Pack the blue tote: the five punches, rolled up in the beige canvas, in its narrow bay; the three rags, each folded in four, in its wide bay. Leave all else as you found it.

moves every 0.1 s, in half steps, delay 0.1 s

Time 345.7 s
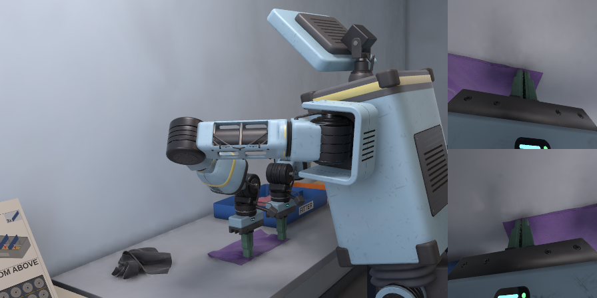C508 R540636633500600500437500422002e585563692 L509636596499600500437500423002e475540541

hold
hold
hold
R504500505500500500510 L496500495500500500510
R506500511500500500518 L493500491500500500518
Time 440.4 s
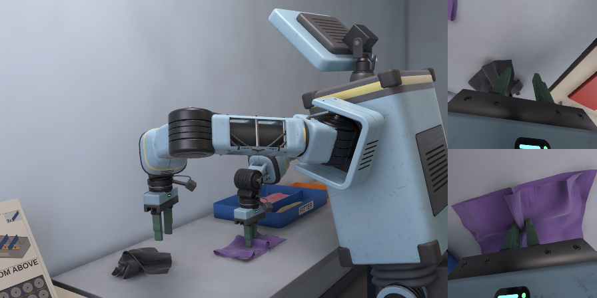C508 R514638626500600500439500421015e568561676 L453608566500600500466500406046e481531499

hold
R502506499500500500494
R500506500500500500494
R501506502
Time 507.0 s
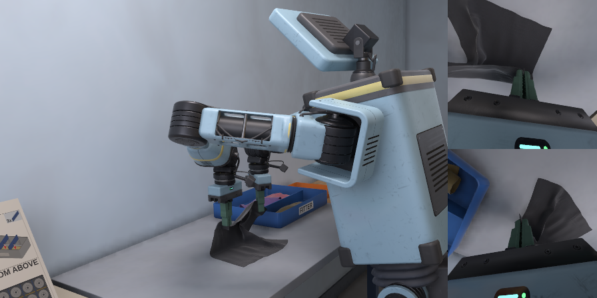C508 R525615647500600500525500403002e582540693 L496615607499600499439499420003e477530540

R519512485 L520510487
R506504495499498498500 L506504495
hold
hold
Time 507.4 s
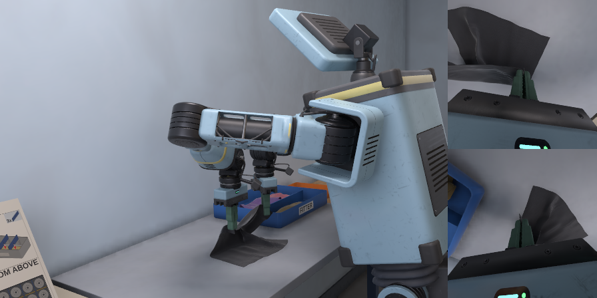C508 R528617644500600500525500403002e583541694 L499617605499600499439499420003e477530539

hold
hold
R503470498502500496500 L503472498502500499500e502478493
R508442494504502489500 L506442495503500498500
R511430491504502486500e489454486 L509430493503500498500
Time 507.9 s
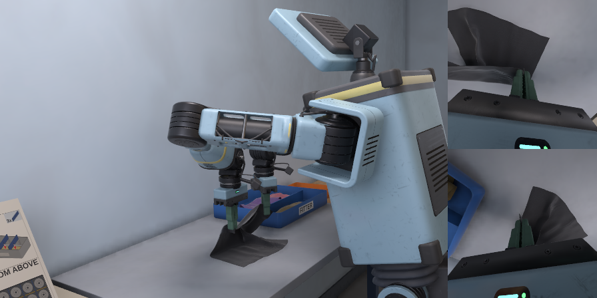C508 R528615644502600500525499403002e583540693 L499615605500600499439499420003e477529538

R514434489503500485500e489456486 L514434489503500498500
R516434488504500486500 L516434488503500498500
R520436487504502486500 L519436485502500496500
R522434485504502486500 L520436484503500498500
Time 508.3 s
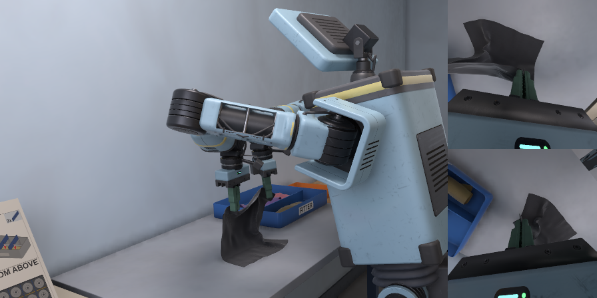C508 R531600642512599503524500403002e580531691 L502600602502600502440503420003e478521532

R522436483503500485500 L521438481503500498500
R525438480503500485500 L524438479503500498500e510470467
R527440479503502488500 L527438479503500498500e512468470
R533440477503502488500 L533438477503500498500e512472470
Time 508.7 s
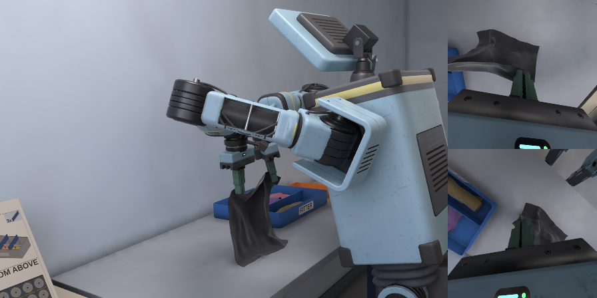C508 R536586638522597505523500403002e579523688 L507586598504600505440506421003e480515525

R539440472503500485500 L536440472502500496500e512474467
R542440469504500486500 L541442468502500496500
R544440468503502488500 L544442465503500498500
R548440464502502486500e501462482 L548440464503500498500
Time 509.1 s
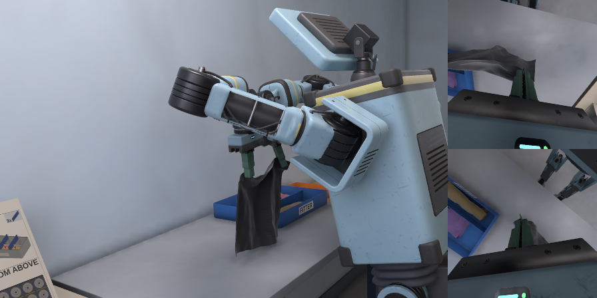C508 R544573632532595508522501402002e579516684 L515573593506600507440509421003e483510518

R547446466503500488500 L547446466
R530468479502500493500 L530468476500500497500
R511490491
hold
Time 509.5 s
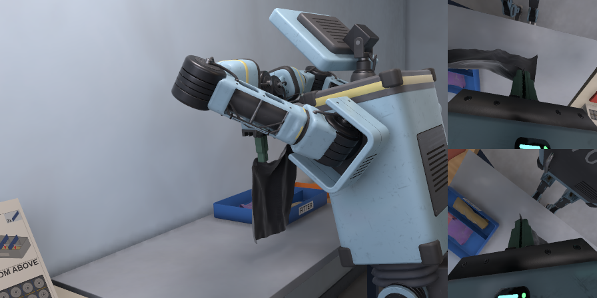C508 R554562625539592509522501402002e579509681 L524562586507599510440512421003e485505512

R497500502499500498500
hold
hold
hold
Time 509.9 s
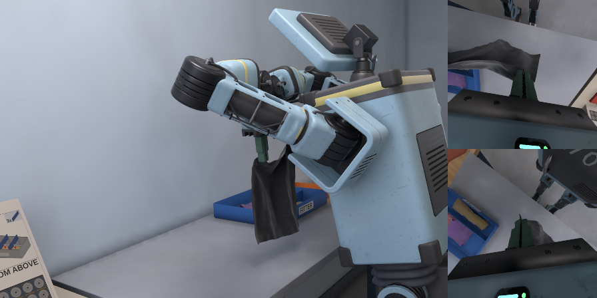C508 R553562625540591508521500402002e579509681 L524562586508599509440512421003e485505512

hold
R500502500
R499502498
hold
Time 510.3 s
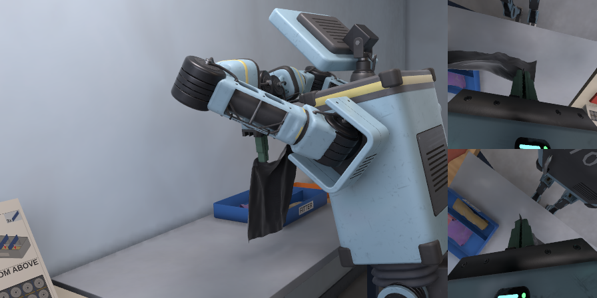C508 R553562625540591509521500402002e579509681 L524562586508599509440512421003e485505512

hold
hold
hold
hold
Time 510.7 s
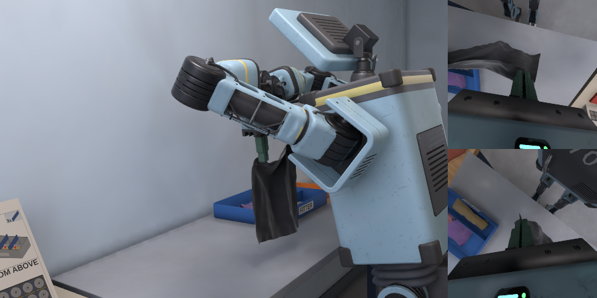C508 R553562625540591509521500402002e578509681 L524562586508599509440512421003e485505512

hold
hold
hold
hold
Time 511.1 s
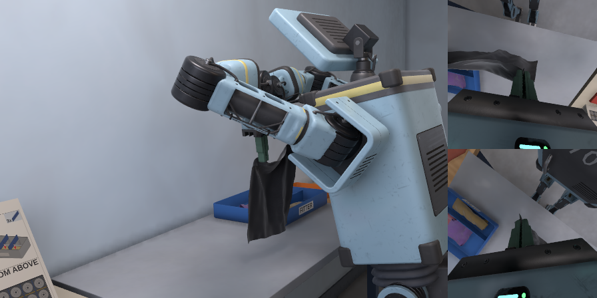C508 R553562625540591509521500402002e578509681 L524562586507599509440512421003e485505512

hold
hold
hold
hold
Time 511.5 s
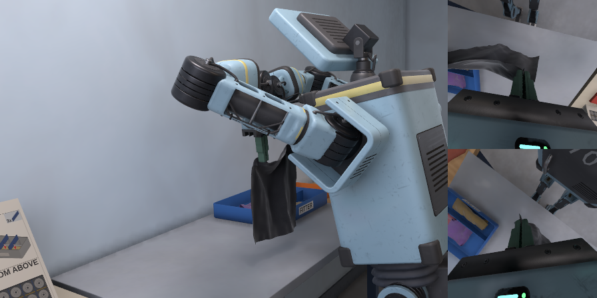C508 R553562625540591509521500402002e578509681 L524562586507599509440512421003e485505512

hold
hold
hold
hold
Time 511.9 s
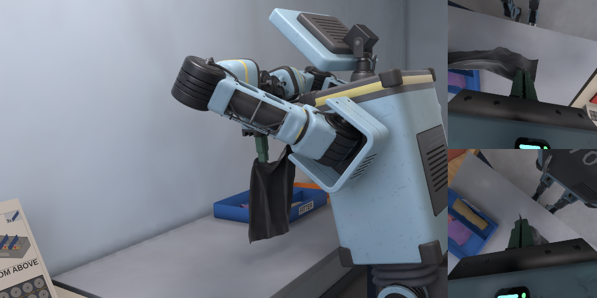C508 R553562625540591509521500402002e578509681 L524562586507599509440512421003e485505512

hold
hold
hold
hold
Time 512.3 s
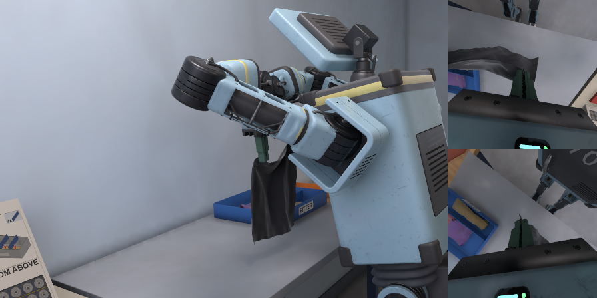C508 R553562625540591509521500402002e578509681 L524562586507599509440512421003e485505512

hold
hold
hold
hold
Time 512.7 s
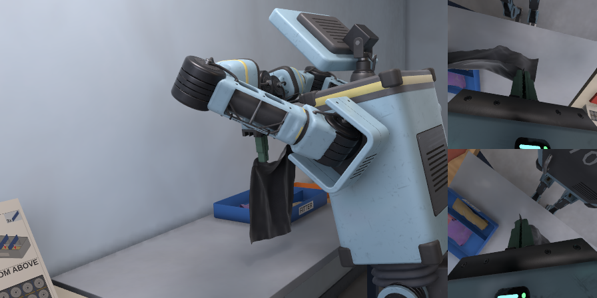C508 R553562625540591509521500402002e578509681 L524562586507599509440512421003e485505512

hold
hold
hold
hold
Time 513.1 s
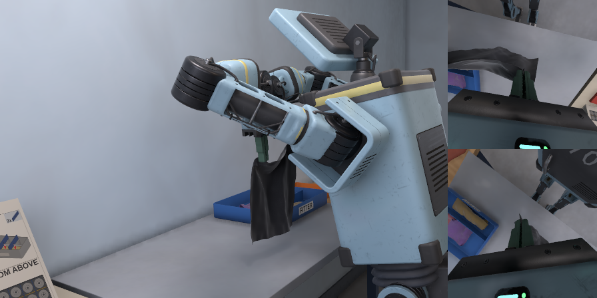C508 R553562625540591509521500402002e578509681 L524562586507599509440512421003e485505512

hold
hold
hold
hold
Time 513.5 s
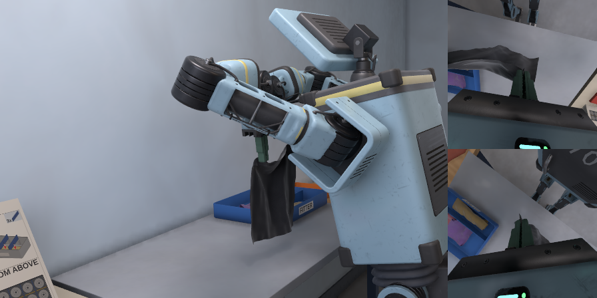C508 R553562625540591509521500402002e578509681 L524562586507599509440512421003e485505512

hold
hold
hold
hold
